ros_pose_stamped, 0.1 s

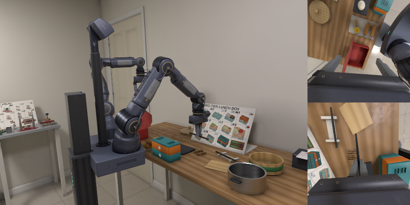R 495 -242 146, 1 0 -100, -100 -3 -1, 6. L 355 239 382, 0 0 -100, -93 -36 0, 110. Base. Camera -331 -1223 559, 47 87 -16, 88 -48 -5
right_pose: {position: {x: 0.4951, y: -0.2415, z: 0.1455}, orientation: {x: -0.717, y: 0.697, z: -0.002, w: 0.002}}
right_gripper: {position: 0.0064}
left_pose: {position: {x: 0.3551, y: 0.2385, z: 0.3824}, orientation: {x: 0.825, y: -0.566, z: -0.001, w: 0.000}}
left_gripper: {position: 0.1100}
base: {forward: 0.0000, left: 0.0000, turn_left: 0.000}

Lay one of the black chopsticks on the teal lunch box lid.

right_pose: {position: {x: 0.4522, y: -0.2085, z: 0.1531}, orientation: {x: -0.723, y: 0.691, z: -0.001, w: -0.001}}
right_gripper: {position: 0.0040}
left_pose: {position: {x: 0.3552, y: 0.2385, z: 0.3824}, orientation: {x: 0.825, y: -0.566, z: -0.001, w: -0.001}}
